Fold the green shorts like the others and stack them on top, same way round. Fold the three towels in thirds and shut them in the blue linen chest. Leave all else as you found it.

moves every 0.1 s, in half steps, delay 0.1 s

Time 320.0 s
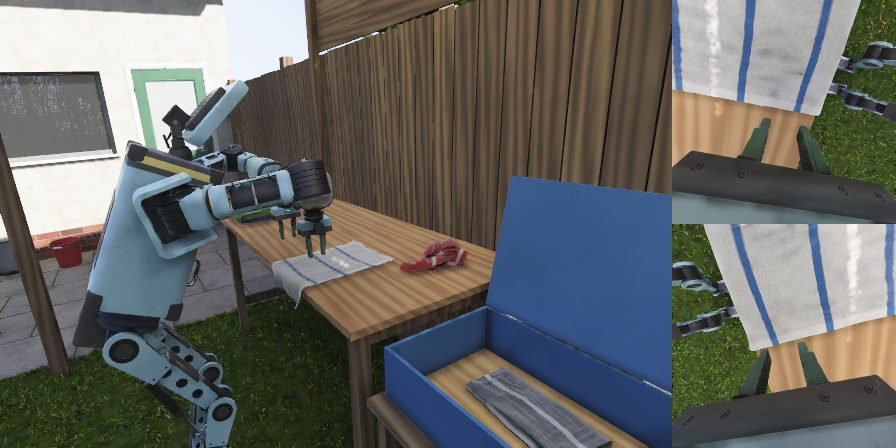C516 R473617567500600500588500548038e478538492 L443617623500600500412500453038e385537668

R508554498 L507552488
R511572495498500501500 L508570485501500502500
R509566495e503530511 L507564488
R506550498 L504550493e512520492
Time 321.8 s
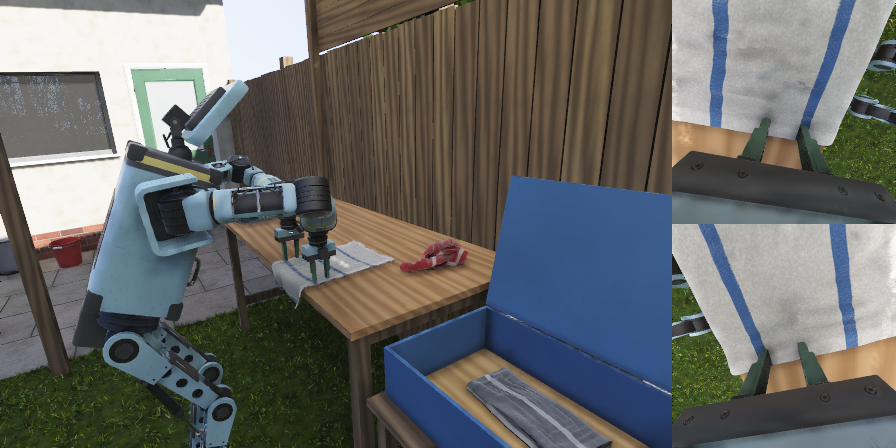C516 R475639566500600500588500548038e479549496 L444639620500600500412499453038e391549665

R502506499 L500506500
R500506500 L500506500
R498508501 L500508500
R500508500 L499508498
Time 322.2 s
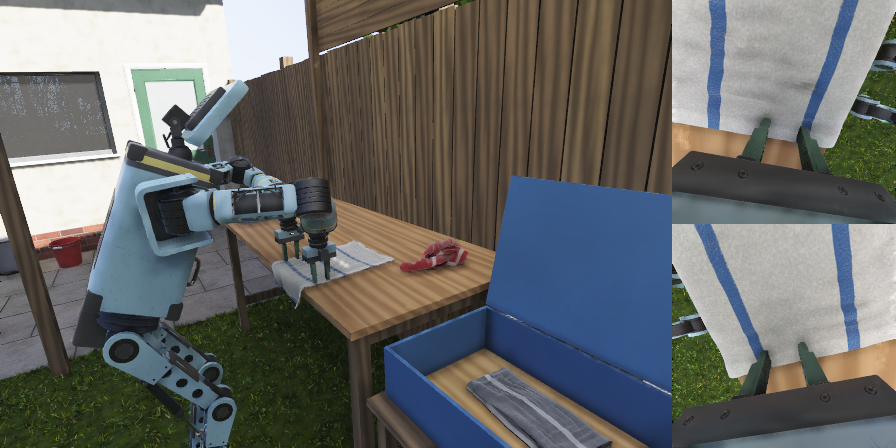C516 R475640566500600500588500548038e479550496 L444640620500600500412500453038e392550665

R500508500 L499508498
L500508500
L500508500
hold
R500508500500500500494 L500508500498500501494
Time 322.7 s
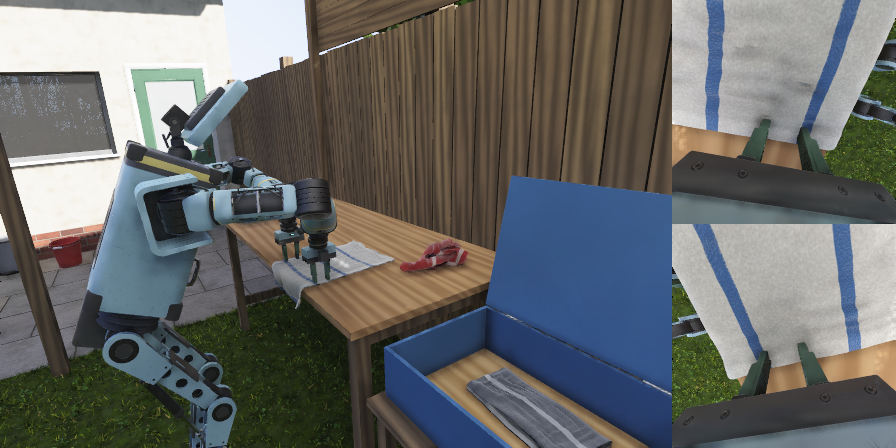C516 R475641566500600500588500548038e479551496 L444641620500600500412500453038e392550664

hold
L500506500
R500506500
R500506500501500502494 L500508500501500502494
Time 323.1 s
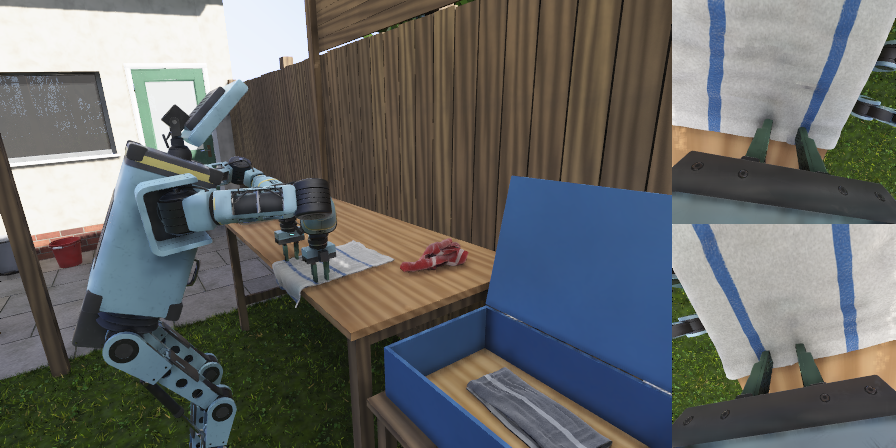C516 R475641566500600500588500548032e479551496 L444641620500600499412500453032e392551665

hold
L498506499
hold
R499508498498500501494 L498508501500500500495
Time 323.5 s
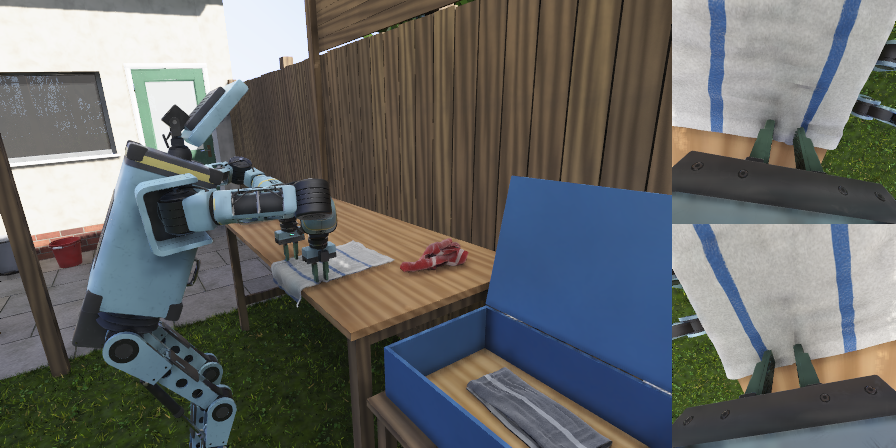C516 R475641566500600500588500548027e479551496 L444641620500600500412500453026e392551664

hold
R499506498 L500506500
R499506498500500500500
R499508498500500500494 L500508500498500501494
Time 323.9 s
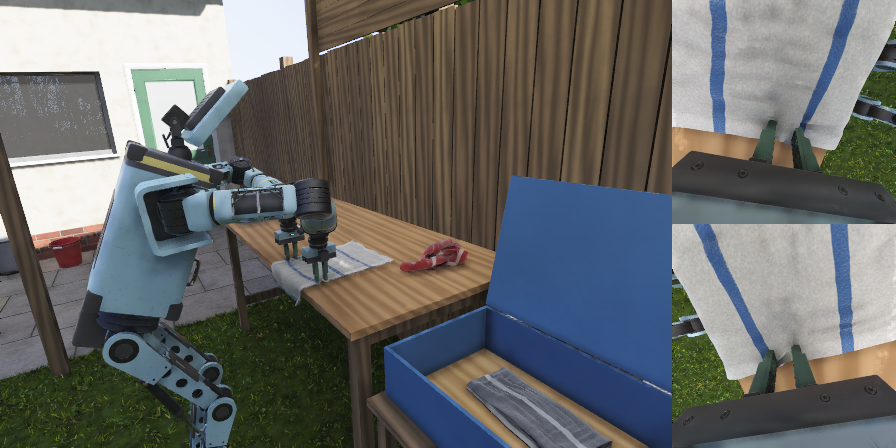C516 R475641566500600500588500548021e479551497 L444641620500600500412500453022e392551664

hold
L498506501
hold
R499508498500500500495 L498508501501500502494
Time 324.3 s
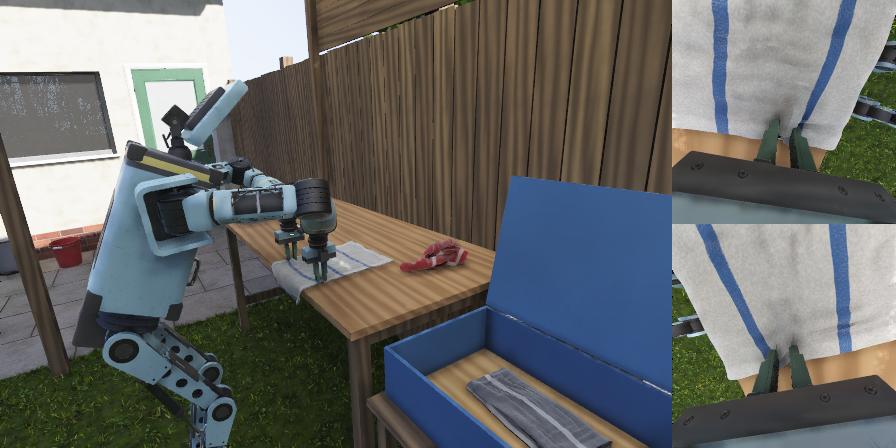C516 R475641566500600500588500548016e479551496 L444641620500600499412500453016e392551665

hold
hold
hold
R500508500499500502496 L499506502500500500497
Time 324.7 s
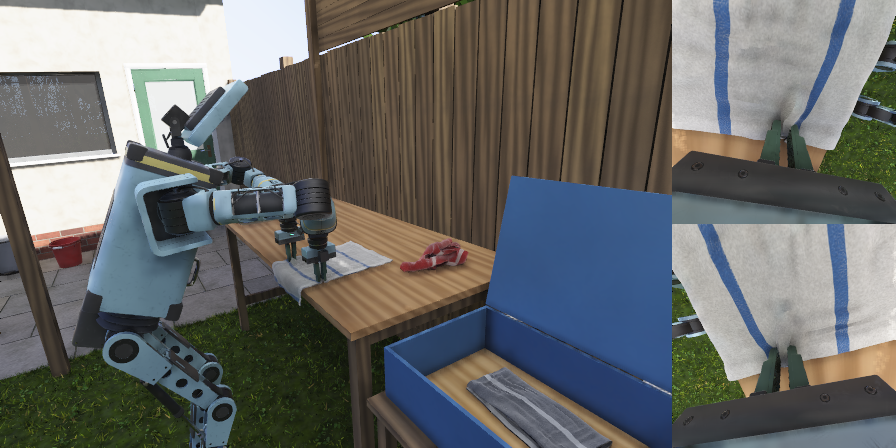C516 R475641566500600500588500548012e479551496 L444641620500600499412499453010e392551664

hold
L501508502
R499508498
R499508498500500500497 L501508502500500500497
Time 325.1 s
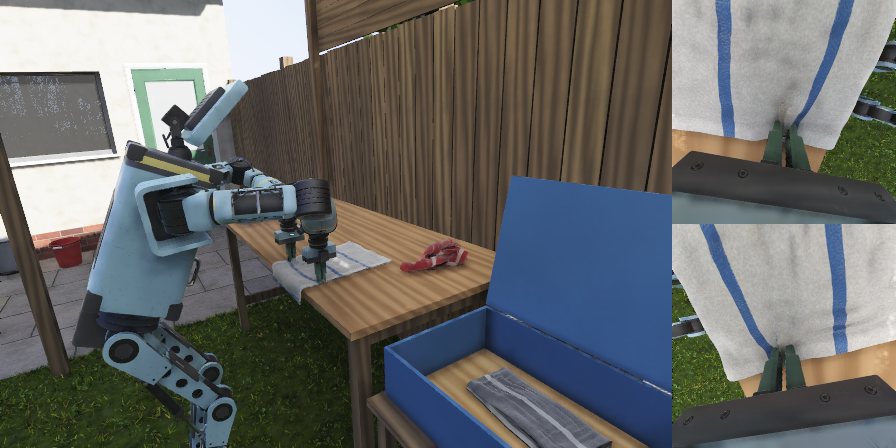C516 R475641566500600500588500548007e479551496 L444641620500600499412500453006e392551665

hold
hold
L499506502
hold
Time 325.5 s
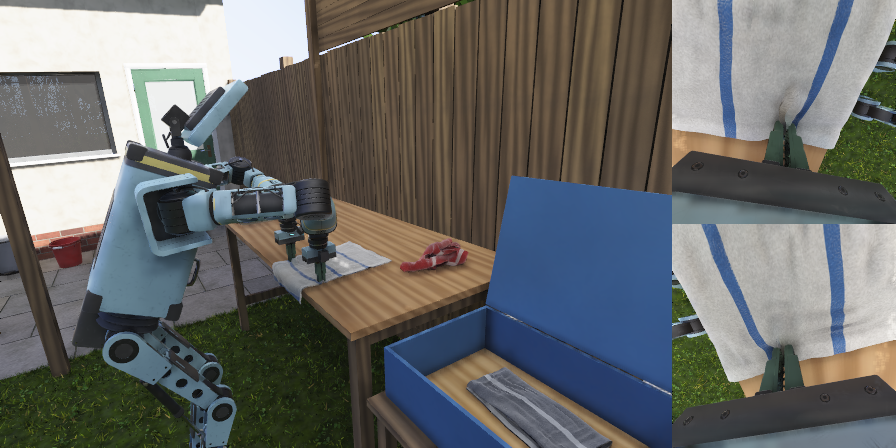C516 R475641566500600500588500548004e479551496 L444641620500600499412500453004e392551665

L501508502501498502504
hold
hold
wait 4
R499498498 L499498502
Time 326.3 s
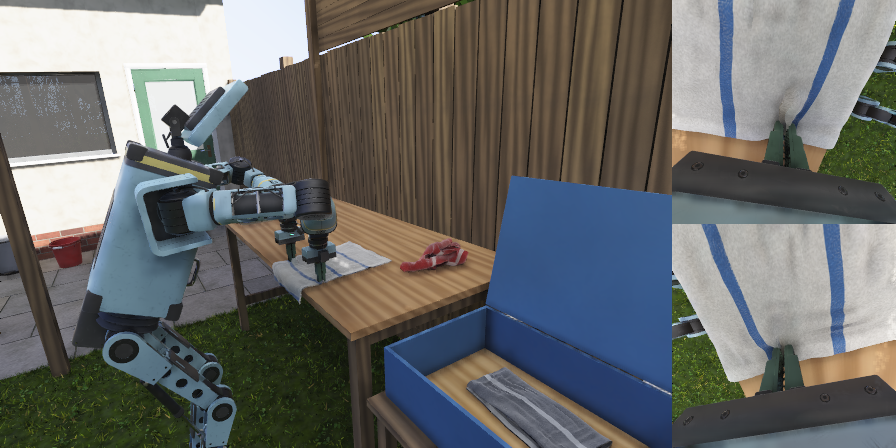C516 R475641566500600500588500548004e479551496 L444641620500600499412499452004e392551664

R499488498498498501500 L499488502
R500480500 L501478502502498499500
R500472500 L500470500
R500466500500498500500 L500466500
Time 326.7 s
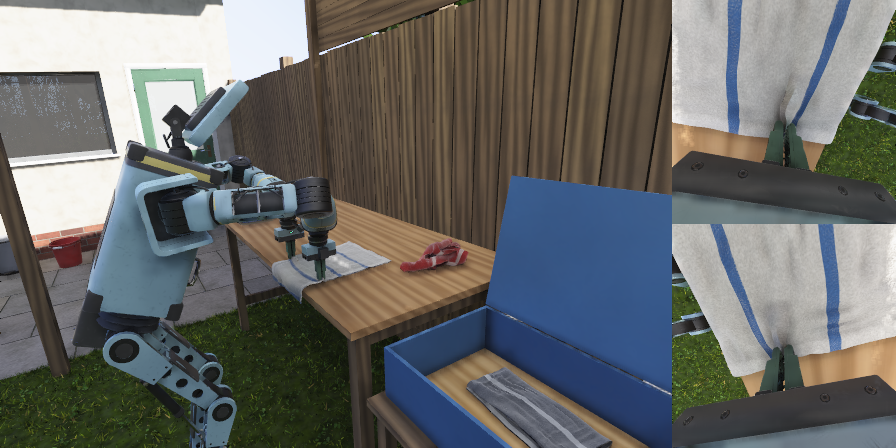C516 R475637566500600500587501549004e479550496 L444637620500600500413500451004e391549665

R500464500 L502464501
R500458500 L503460503
R501452502 L502452501
R501446502e496466495 L502444501e490462503
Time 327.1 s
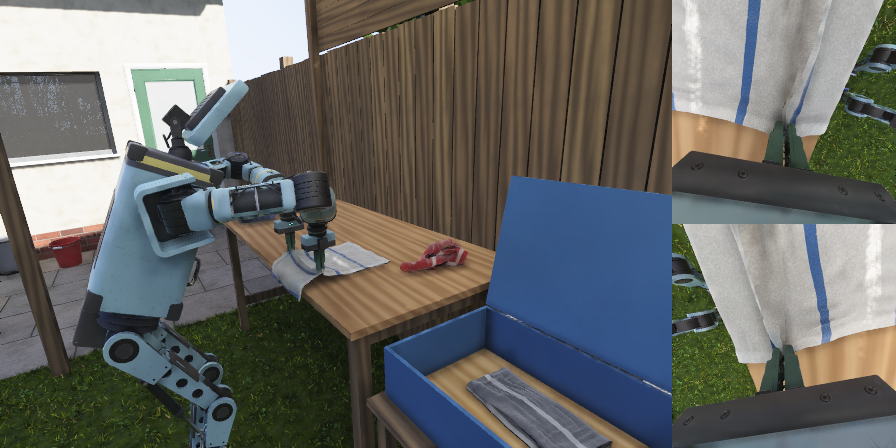C516 R475628566500600500587500549004e479546494 L445628620500600500413500451004e390545666

R502440501 L503440503500502500500
R501436502498502501500 L504436505
R501434504 L504434505
R501434504 L503434503
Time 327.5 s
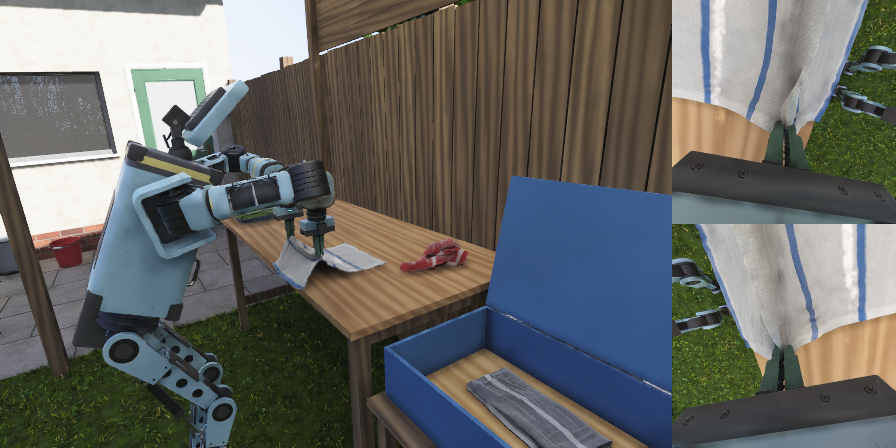C516 R476615566499600499588501548004e478538492 L446615621500600500412500452004e388538666

R501434502e494466493 L501434502500502500500e491466498
R501436502501500498500e490464495 L498436501e487464498
R499436502e492466494 L499438502e487468498
R496440499e492474494 L496440501502500499500
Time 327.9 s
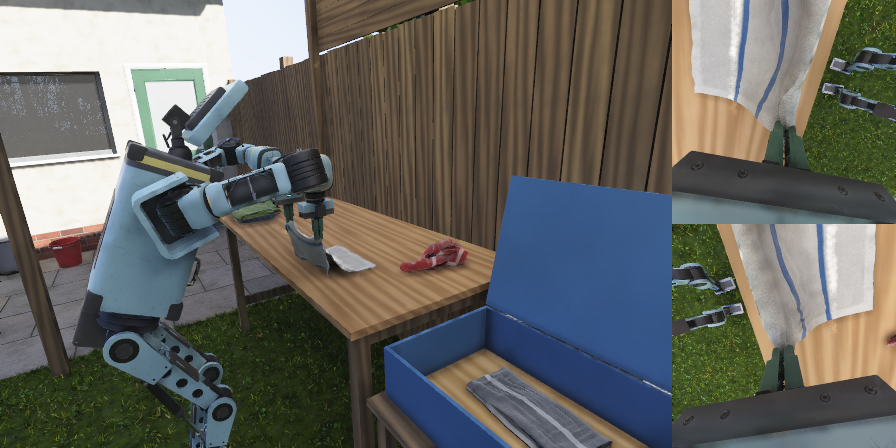C516 R476602567500600500588500548004e476531491 L446601621501600500412501453004e385530666

R496434501e490468495 L498434501
R494440502499500498500 L494440500
R495436504501500498500 L494436502502500499500
R494438502 L492438502501500498500
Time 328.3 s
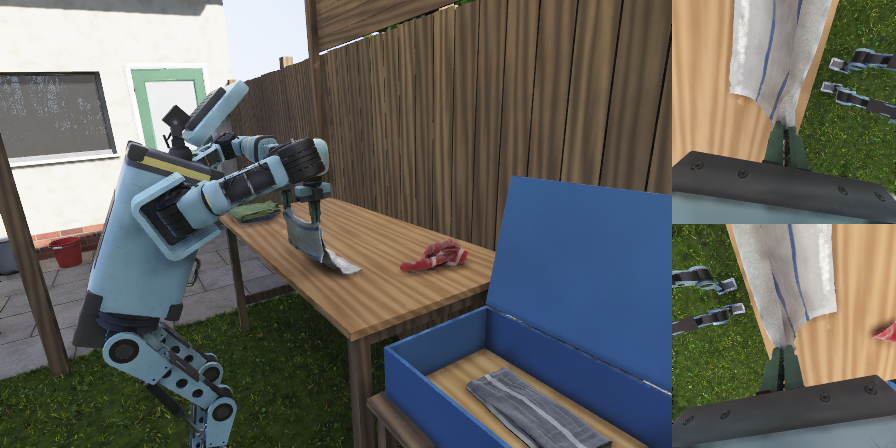C516 R475586567502600500588499548004e474525490 L445586622501600501412502452004e382524666

R494438500501500498500 L492438500
R492440500e487468498 L492440500e484468494
R490438501e485466500 L492438500502500499500
R490438501501500498500e485470500 L490438501
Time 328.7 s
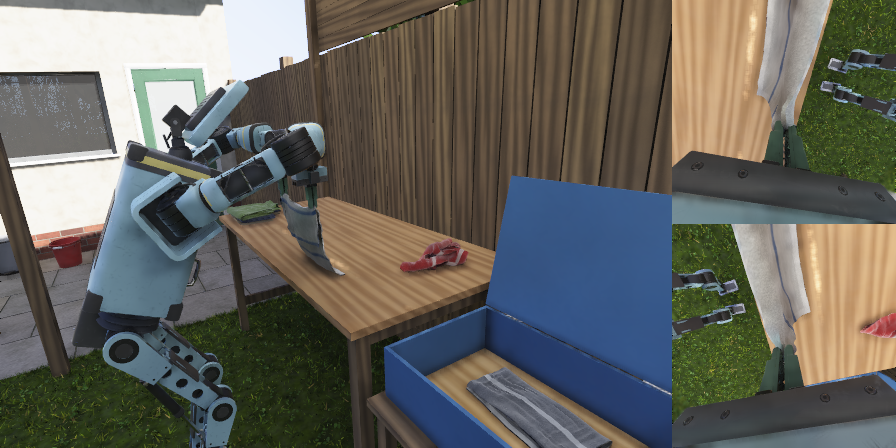C516 R474574568503600501588497548004e472519489 L444574622503600501412503452004e378518665

R490438501e485472500 L487440500501500498500
R487438500 L485440500501500498500
R485438498501500498500 L485438498
R482440497 L482440497502500499500
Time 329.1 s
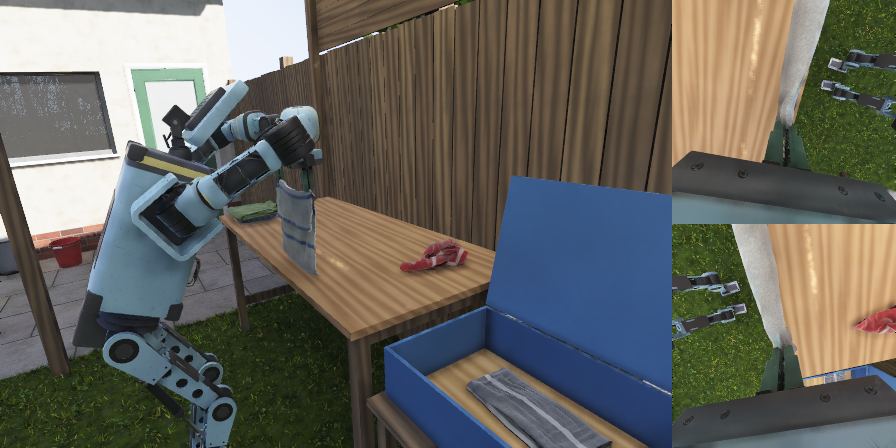C516 R471558568504600502588496548004e469512489 L440558622504600503412505452004e375512664

R480438498501500498500 L482438497501500498500
R480438498e480468502 L480438498501500498500e479472492
R480444498499500498500 L480444498e481474491
R487466498 L487466498e488484495
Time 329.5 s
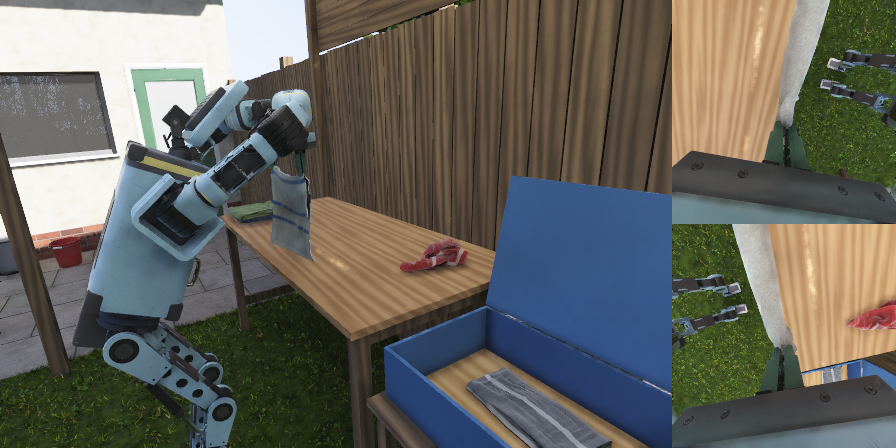C516 R466544567505600502588494548004e465506489 L436544621506600503412507452004e371506662

hold
L502502501500500500500
hold
hold
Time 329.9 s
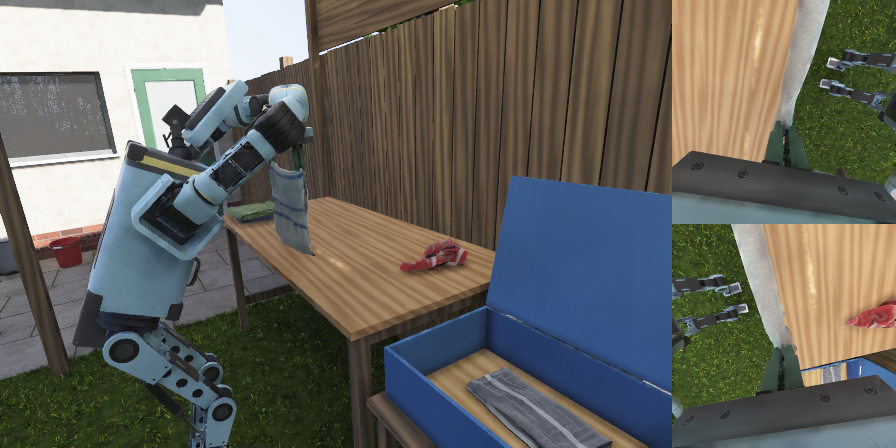C516 R466542567506600502588494548004e463504490 L436542621506600503412507452004e370504662

hold
R500500500502500499500
hold
hold
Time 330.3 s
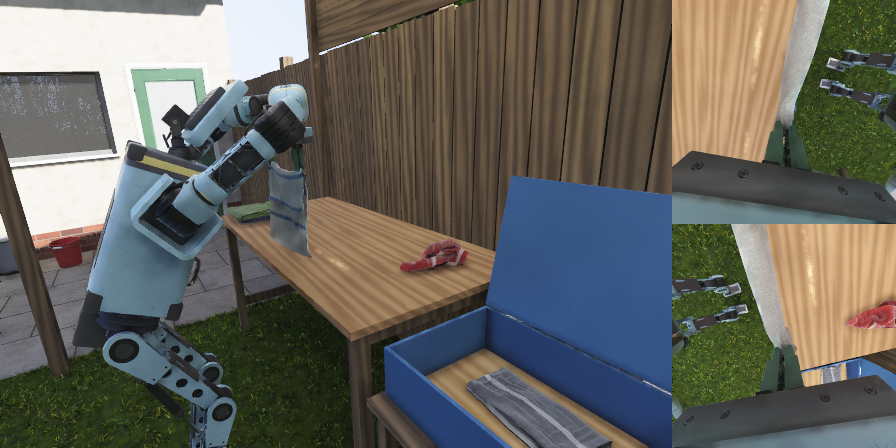C516 R465542567506600503588494548004e463504489 L435542621506600503412507452004e370504662

hold
hold
hold
hold
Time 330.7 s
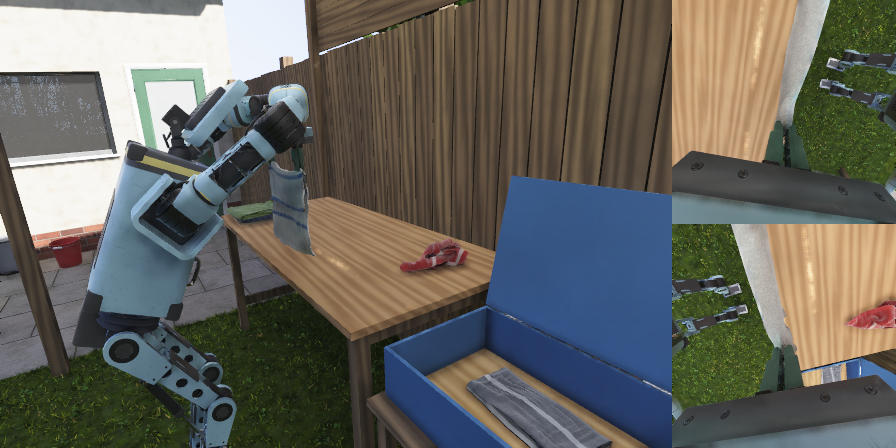C516 R465542567506600503588494548004e464504489 L435542621506600503412507452004e370504662

hold
hold
hold
hold
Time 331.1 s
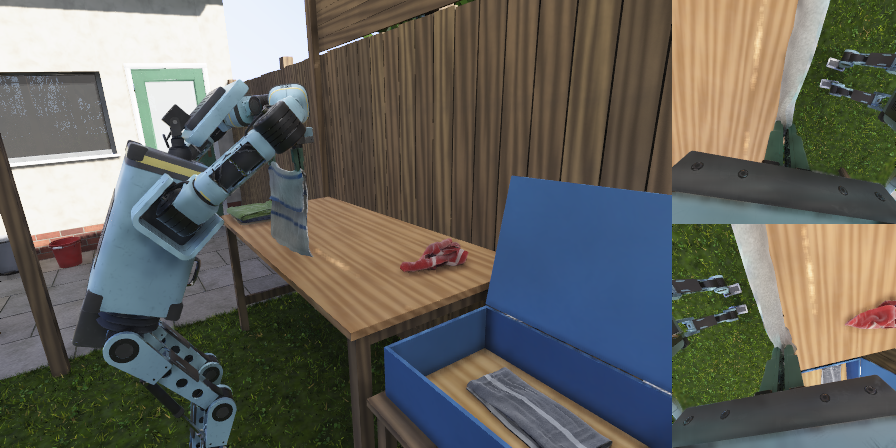C516 R465542567506600503588494548004e464504489 L435542621506600503412507452004e370504662

hold
B500498500
B500496500
B500494500
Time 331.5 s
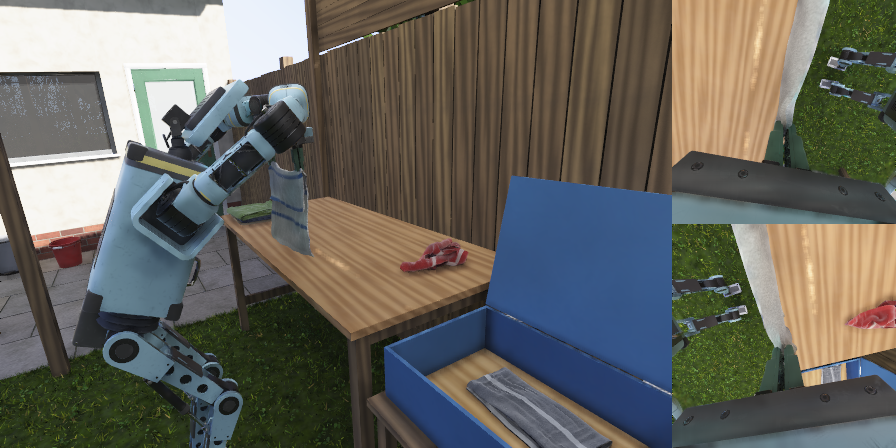C516 R465542567506600503588494548004e464504489 L435542621506600503412507452004e370504661

B500491500
B500489500
B500486500
B500484500
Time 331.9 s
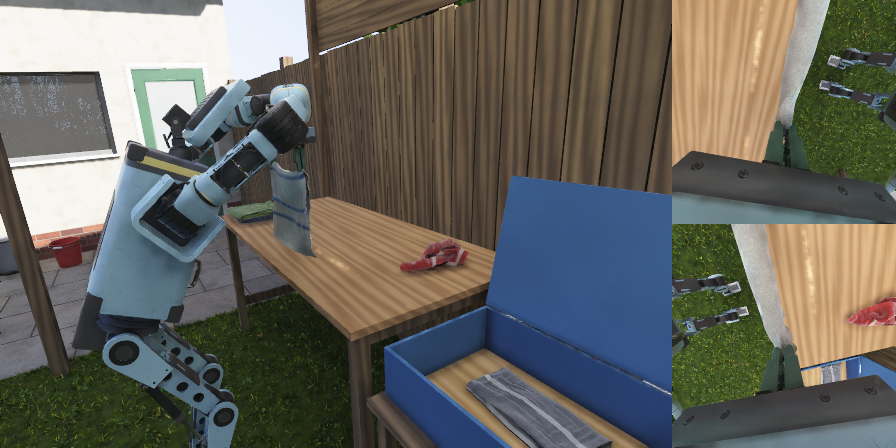C516 R468542563506600503588494548004e465504486 L438542617506600503412507452004e372504658

B500482499
B500480499
B500477500
B500475500
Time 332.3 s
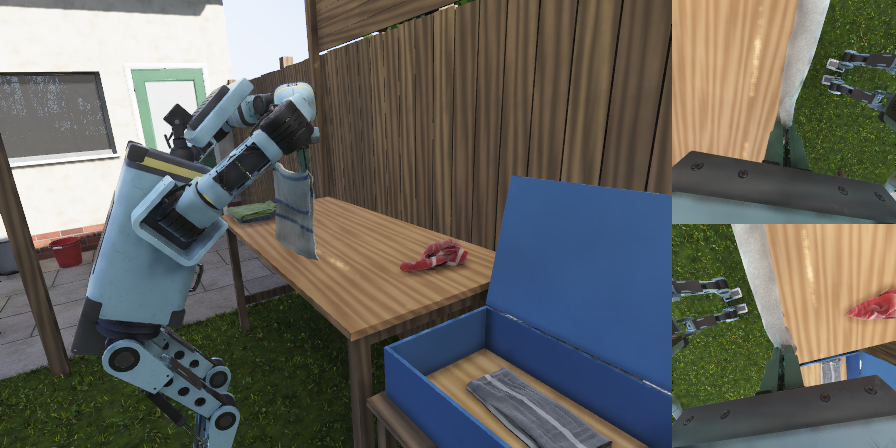C516 R472542555506600503588494547004e469504479 L442542609506600503412507453004e376504651

B500474500
B500472499
B500470499
B500469500
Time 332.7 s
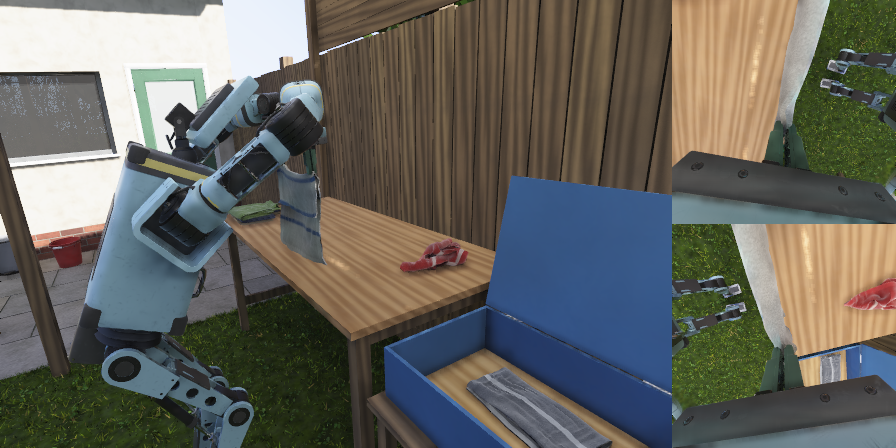C516 R477542546506600503588494547004e475504468 L447542600506600503412507453004e381504641

B500467500
B500466499
B500465499
B500463500
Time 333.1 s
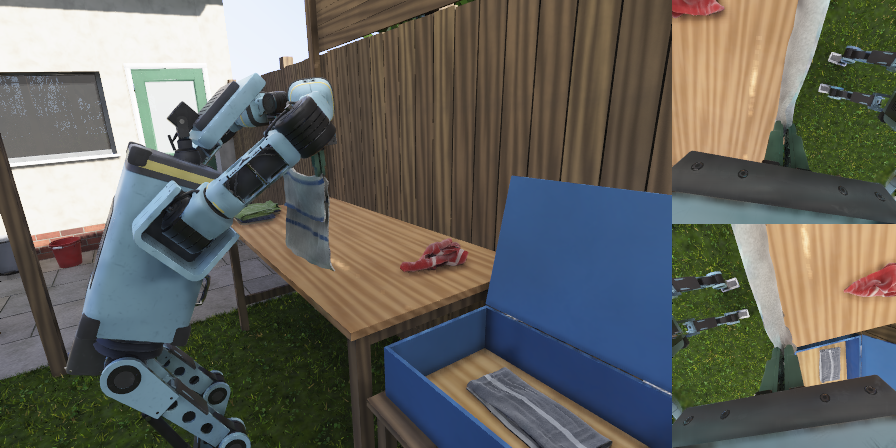C516 R484542531506600503588494547004e481504455 L455542585506600503412507453004e388504628

B500462500
B500462499
B500462499
B500461500
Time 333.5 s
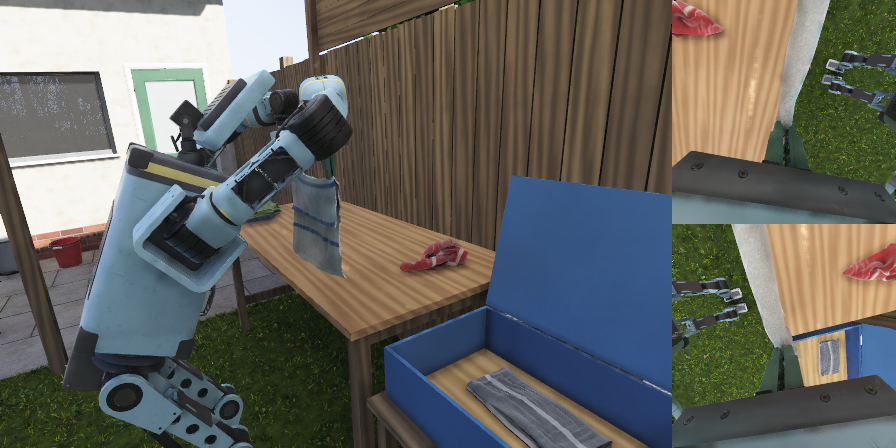C516 R492542518506600503588494547004e489504441 L462542572506600503412507453004e396504614

B500461500
B500461499
B500461499
B501461499
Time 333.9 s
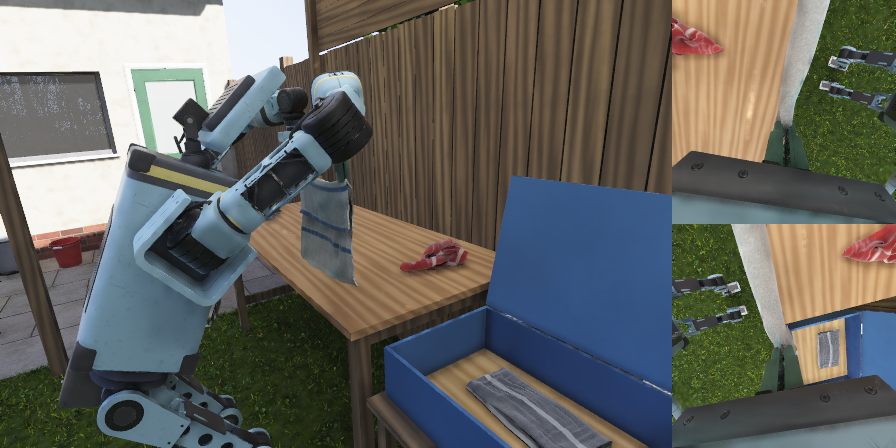C516 R501542501506600503588494547004e497504425 L471542555506600503412507453004e405504598

B501461500
B500462500
B500462499
R498498501 B500463499
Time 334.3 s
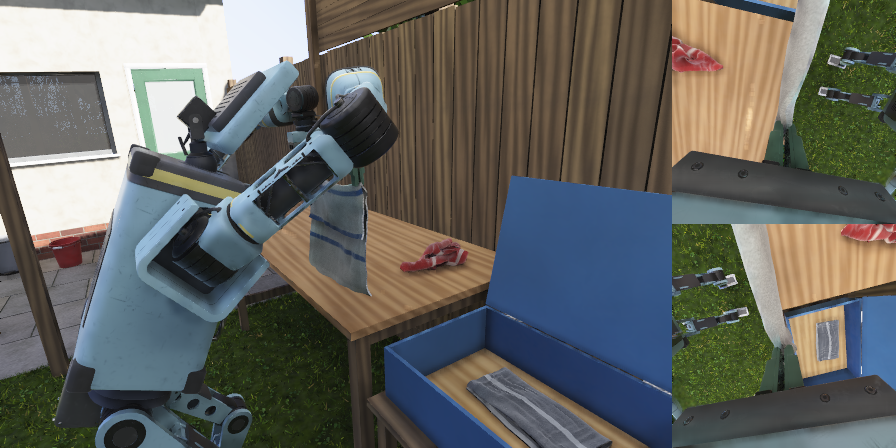C516 R509542485506600503588494547004e506504410 L480542540506600503412507453004e413504583

B500464500
B500466500
B500467499
B500468499
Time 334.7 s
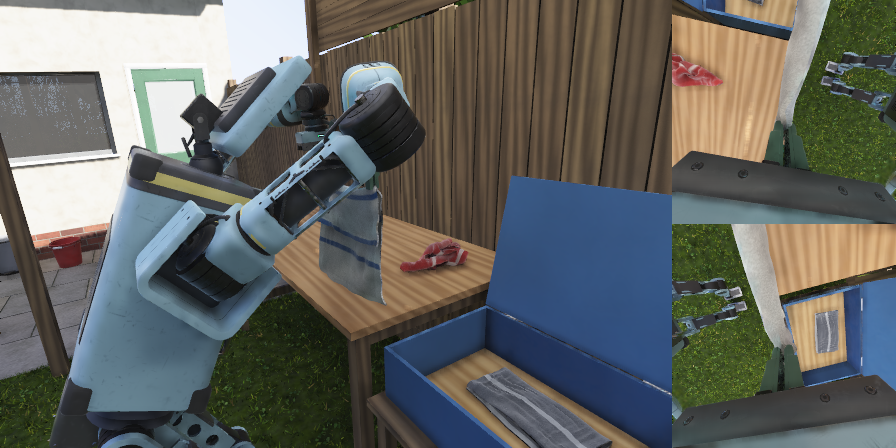C516 R517542471506600503588494547004e513504395 L487542526506600503412507453004e421504569

B500469500
B500471500
B500473499
B500475499
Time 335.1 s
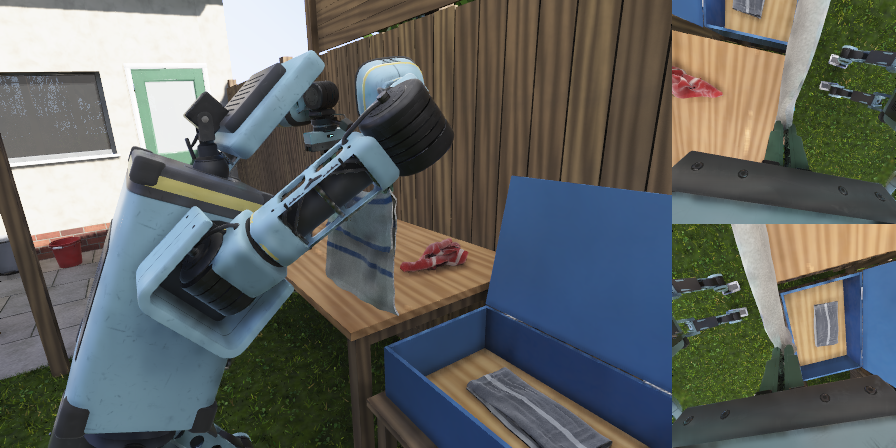C516 R523542459506600503588494547004e519504383 L494542513506600503412507453004e428504557

B500477500
B500479500
B500481500
B500484500
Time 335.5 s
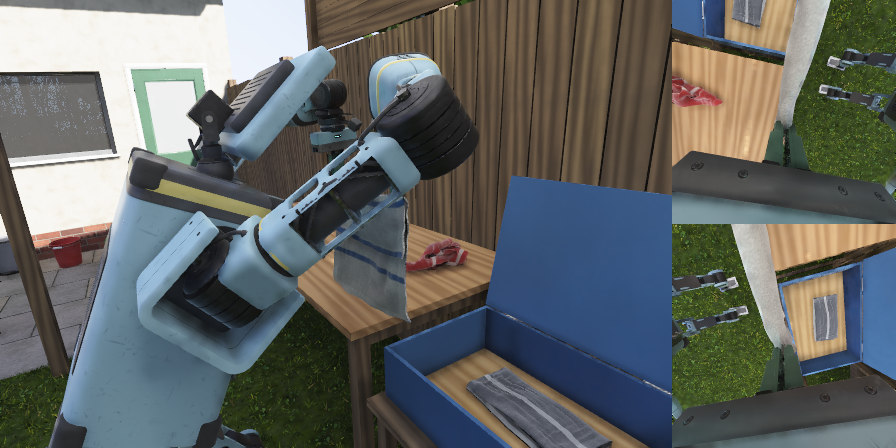C516 R527542451506600503588494547004e524504374 L498542506506600503412507454004e433504547

B500486500
B500488500
B500490500
B500493499
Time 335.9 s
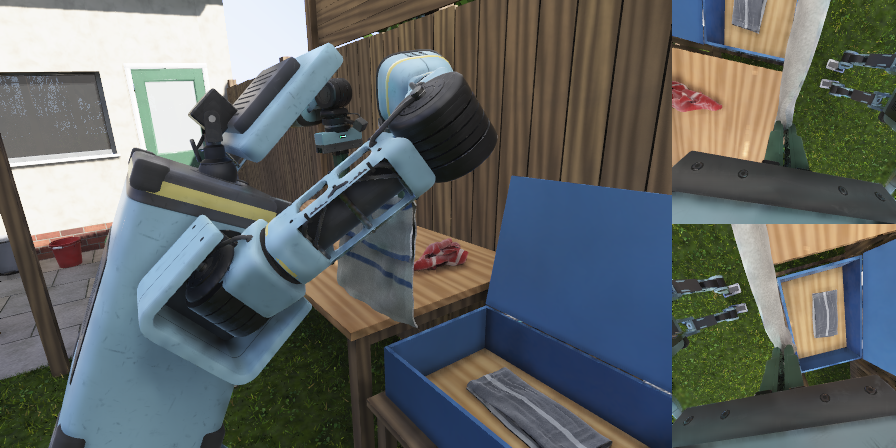C516 R530542445506600503588494547004e527504368 L501542500506600503412507454004e436504542

B500495499
hold
B501498501
B502495500
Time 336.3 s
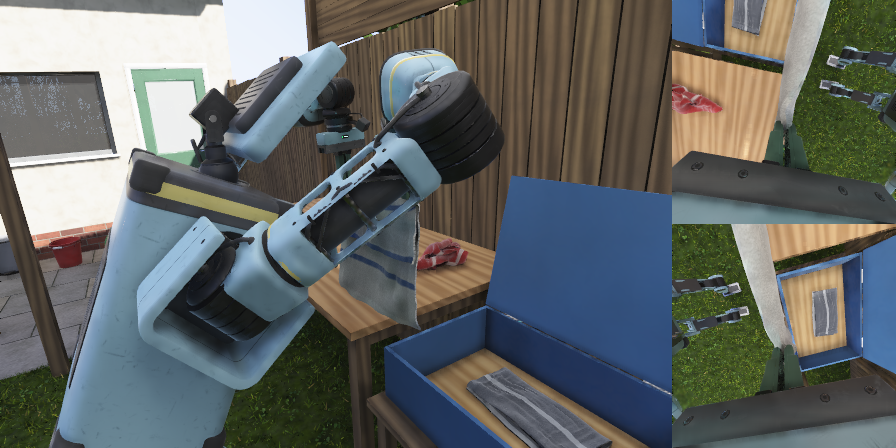C516 R531542443506600503588494546004e528504366 L502542498506600503412507454004e437504539

B505491500
B507486500
L503500497 B509481500
B511477499
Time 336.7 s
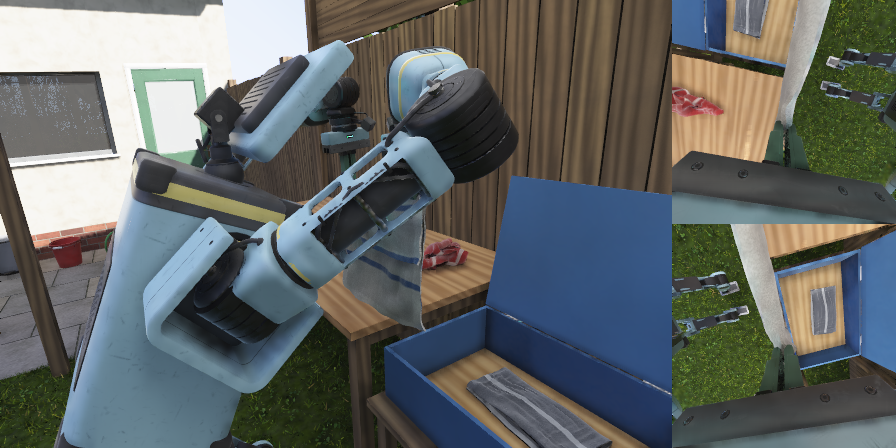C516 R535542440506600503588494546004e531504364 L506542495506600503412507454004e440504537

B513474499
B515471500
B516469500
B517467499
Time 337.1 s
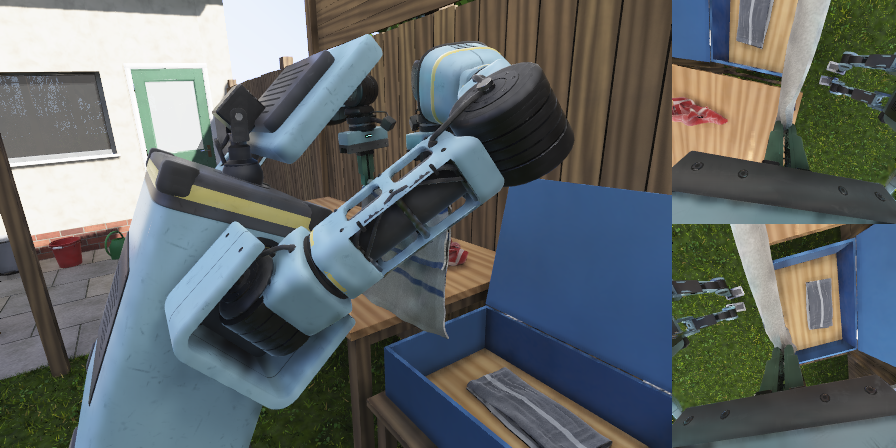C516 R546542432506600503588494546004e542504356 L517542487506600503412507454004e451504530

B517465499
B518463499
B518463500
B518463500
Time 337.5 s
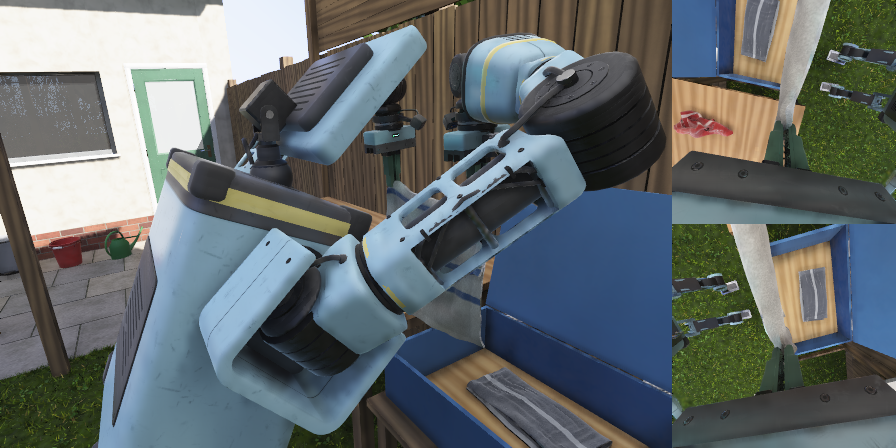C516 R561542421506600503589494546004e555504345 L532542476506600503411507454004e465504519

B518464499
B518466499
B517467499
B515469500
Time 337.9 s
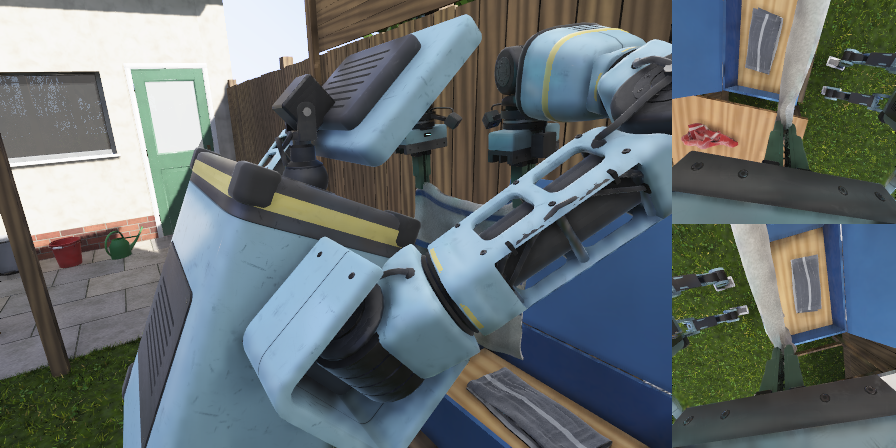C516 R575542411506600503589494546004e570504335 L546542465506600503411507454004e480504509

B514472500
B512476500
B510479499
B509483499
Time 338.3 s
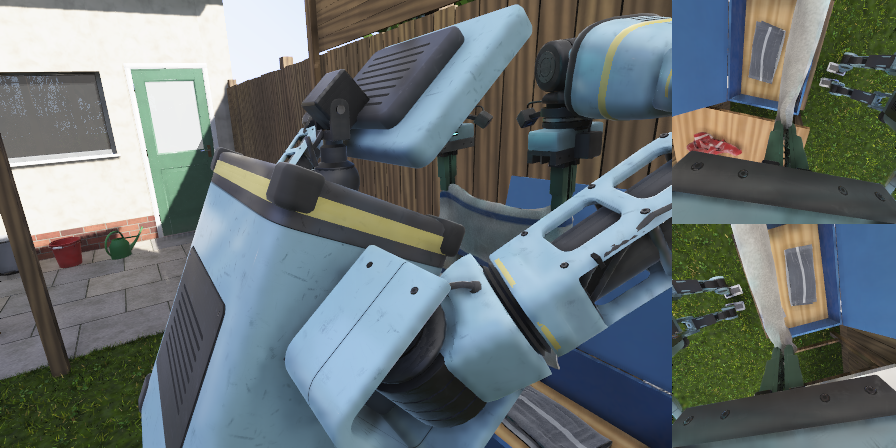C516 R586542403506600503589494546004e581504326 L557542457506600503411507454004e491504500

B507487500
B504491500
hold
hold
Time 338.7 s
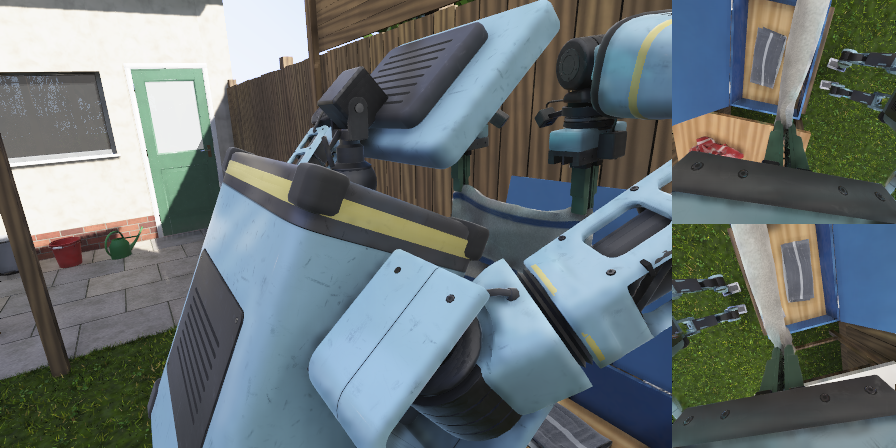C516 R591542399506600503589494546004e587504322 L562542454506600503411507454004e497504496

hold
hold
hold
hold
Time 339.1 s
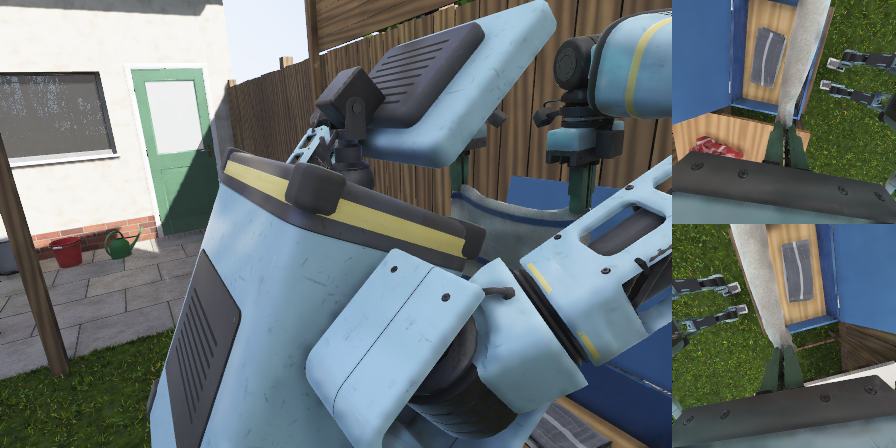C516 R590542400506600503589494546004e587504322 L561542454506600503411507454004e497504496

hold
hold
hold
hold
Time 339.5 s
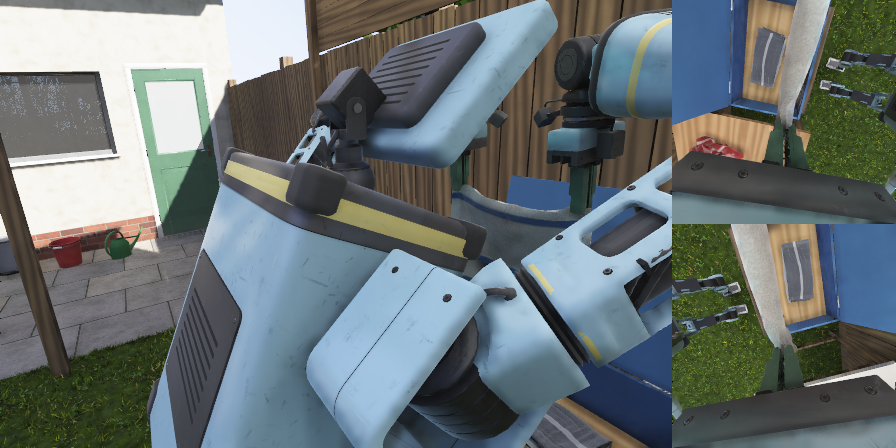C516 R590542399506600503589494546004e587504322 L561542454506600503411507454004e497504496

hold
hold
hold
hold
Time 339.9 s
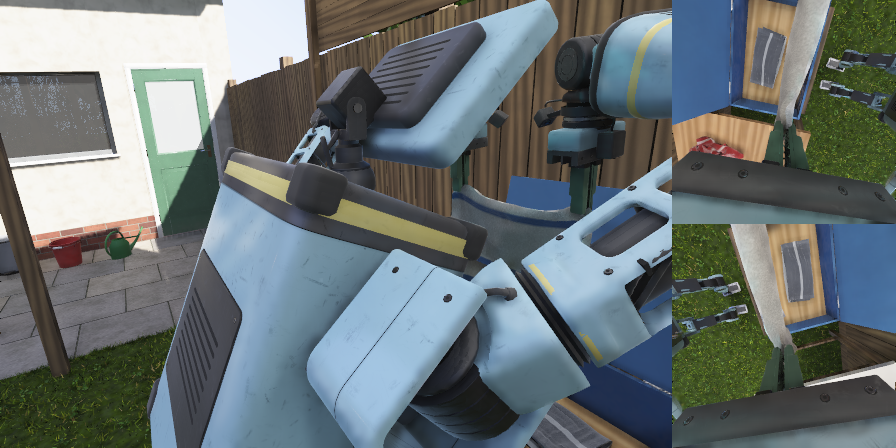C516 R590542399506600503589494546004e587504322 L562542454506600503411507454004e497504496

hold
hold
hold
hold
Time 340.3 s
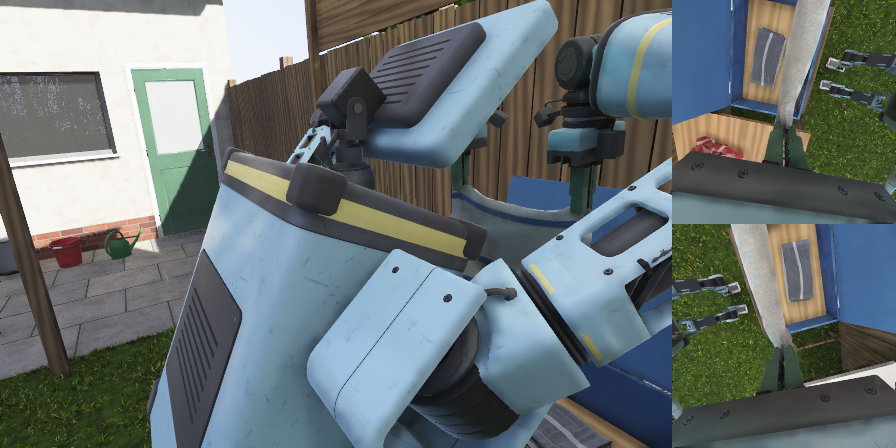C516 R590542399506600503589494546004e587504322 L562542454506600503411507454004e497504496

hold
hold
hold
hold
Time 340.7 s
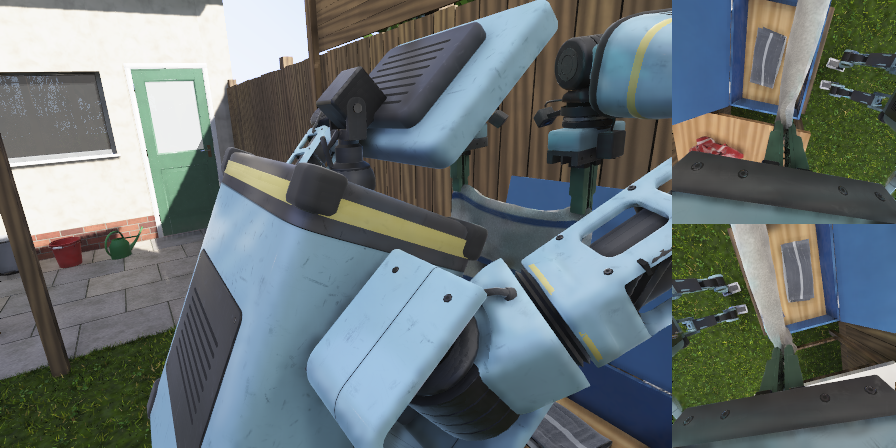C516 R590542399506600503589494546004e587504322 L562542454506600503411507454004e497504496

hold
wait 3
R504528507 L504526507
R510554512501500498500 L510554514501500498500
R513564515 L514564519
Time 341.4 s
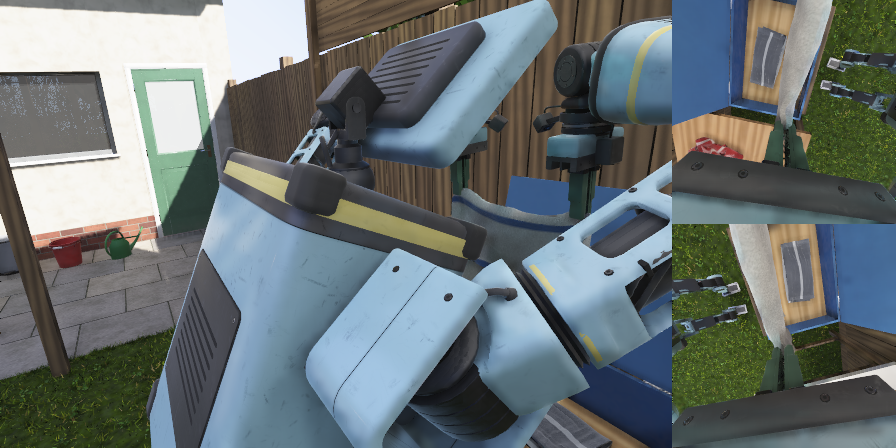C516 R591546400506600503589493546004e587505322 L562546455506600503411507454004e497505497

R510560514501502498500e512518505 L513560517501502498500e501524516
R510558512501502498500e509516503 L510558514e500522515
R507558510503500495500e512520505 L508558512501500498500e502524514
R507558510e512522505 L510556512501500496500e502524514
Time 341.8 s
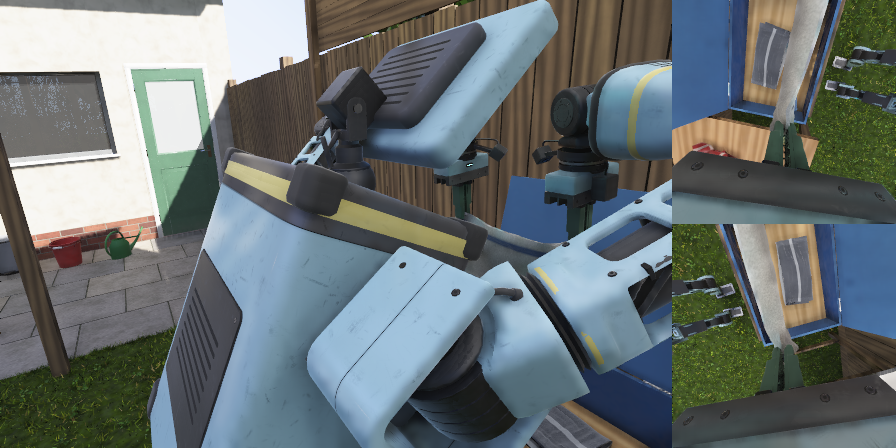C516 R593558403508600504589492545004e591510323 L565558458508600504411509455004e498511501

R507556508501502498500e512520505 L510554512e502524512
R504554507501502498500e510518505 L507554510501502498500e503524511
R502552508501502498500 L507554508e507522508
R502552506501502498500 L507552508501502498500e505522509
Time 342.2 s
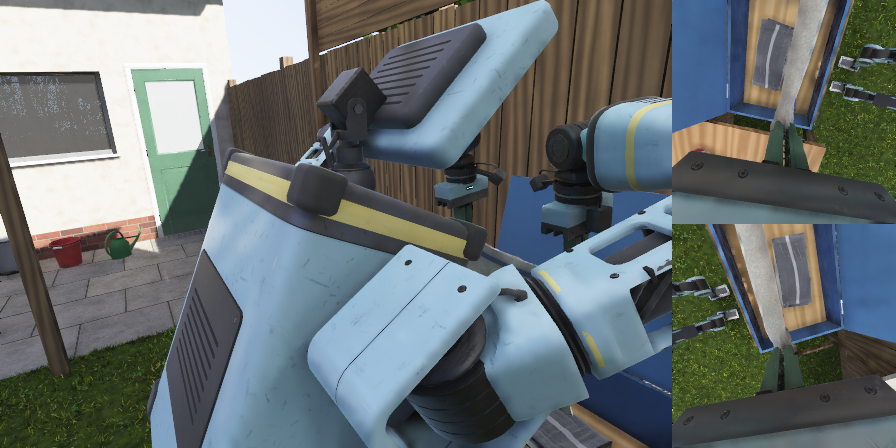C516 R594570405510599505589489544004e593514324 L566570461510599505411511456004e499517504

R502550506501502498500 L507550508501502498500e503522510
R502548506501502498500 L506550507501502498500e504520507
R501548504501504498500 L506548507501504498500
R503548503 L506548507
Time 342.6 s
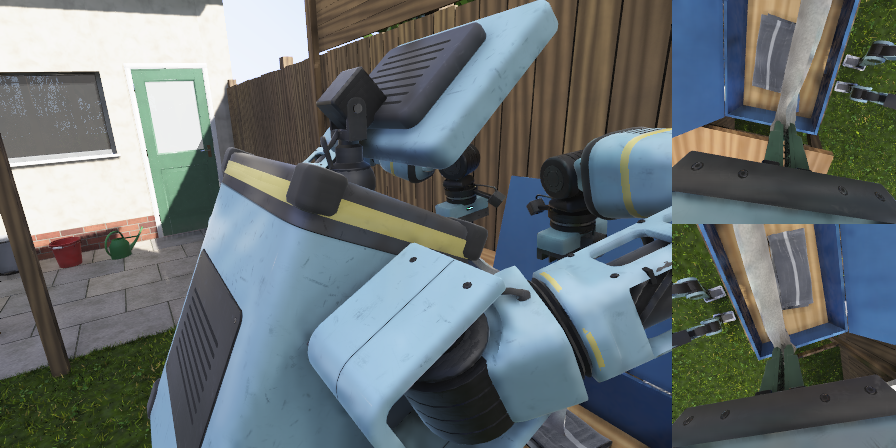C516 R594582406511599505590488543004e595518326 L568582462511599506410513457004e500521505

R504548505501502498500 L508548506501502498500
R507550504 L511550507
R510550505501500498500 L512548507501500498500
R515548508501500498500e506518513 L514546506501500496500
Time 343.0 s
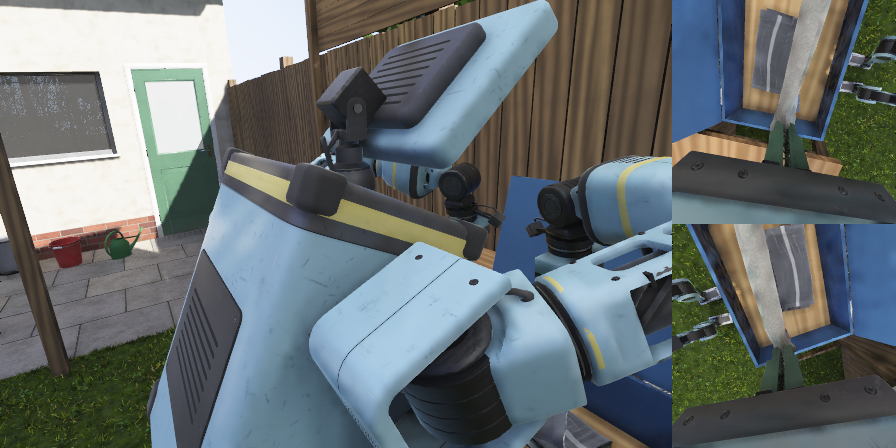C516 R596594407513599506590486541004e597524328 L570594464512599506410514459004e502527507

R517542509501500498500 L515542508
R520534513503500495500 L520534513501500496500
R525528515 L526528517e510510497
R530520518503500495500 L530522518503500495500
